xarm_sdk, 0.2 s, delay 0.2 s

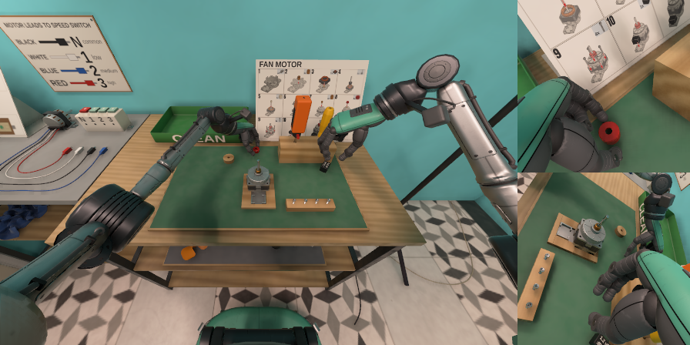R 485 -199 154, 0 0 -100, 25 97 0, 20, tips 15 29 124, 23 64 125, 6 64 125, -10 40 66, -21 39 59. L 669 15 26, -14 -37 -92, -93 36 0, 22, tips 15 -20 124, 15 -71 125, 7 -44 74, -10 -41 66, -22 -39 60. Base. Head 0 39. Camera 148 0 455, 68 0 -74, 0 -100 0
right.set_servo_cartesian([484.9, -198.6, 154.3, 179.9, 0.0, 165.4])
right.set_gripper_position(177)
right.move_thumb(14.8, 29.4, 124.4)
right.move_index(23.4, 64.4, 125.2)
right.move_middle(6.1, 64.5, 125.3)
right.move_ring(-10.1, 40.4, 65.8)
right.move_little(-21.2, 39.1, 59.5)
left.set_servo_cartesian([669.4, 15.2, 26.1, -179.8, -23.5, -110.9])
left.set_gripper_position(196)
left.move_thumb(15.3, -20.2, 124.4)
left.move_index(15.1, -71.1, 125.2)
left.move_middle(6.6, -43.6, 74.0)
left.move_ring(-10.2, -40.7, 65.8)
left.move_little(-21.7, -39.0, 59.7)
base.move(0.0, 0.0, 0.0)
head.move(0.1, 39.0)

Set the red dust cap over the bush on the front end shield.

right.set_servo_cartesian([485.5, -198.8, 154.0, 179.9, 0.0, 165.4])
right.set_gripper_position(180)
right.move_thumb(15.0, 28.8, 124.4)
right.move_index(23.7, 64.9, 125.6)
right.move_middle(6.2, 64.6, 125.0)
right.move_ring(-9.9, 41.0, 65.5)
right.move_little(-21.3, 39.5, 59.1)
left.set_servo_cartesian([670.0, 14.7, 24.7, -179.7, -23.5, -110.9])
left.set_gripper_position(26)
left.move_thumb(15.4, -27.0, 124.7)
left.move_index(15.2, -64.5, 125.3)
left.move_middle(6.6, -43.7, 73.3)
left.move_ring(-10.3, -40.7, 65.9)
left.move_little(-21.4, -39.0, 59.7)
base.move(-0.1, 0.0, 0.0)
